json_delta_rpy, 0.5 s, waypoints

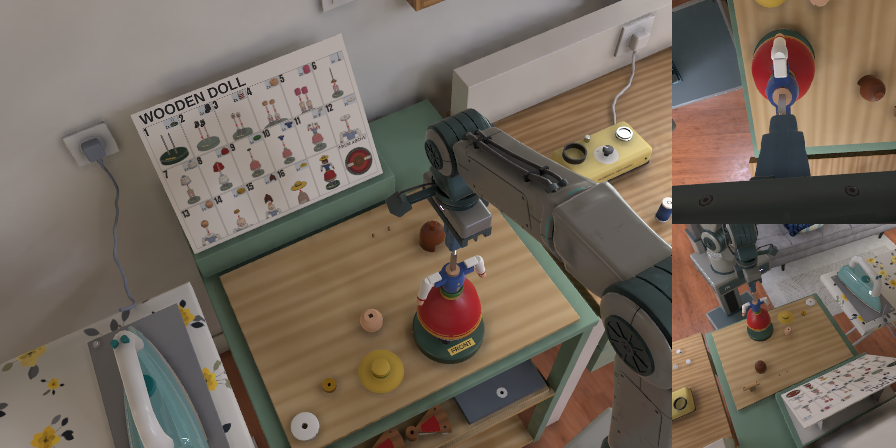R 462 -57 321, -1 0 -100, 98 -21 -1, 0. Camera 71 355 1201, 50 -28 -82, -60 -79 -10

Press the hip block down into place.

{"arm": {"position": {"x": 0.1, "y": 0.2, "z": -13.7}}}
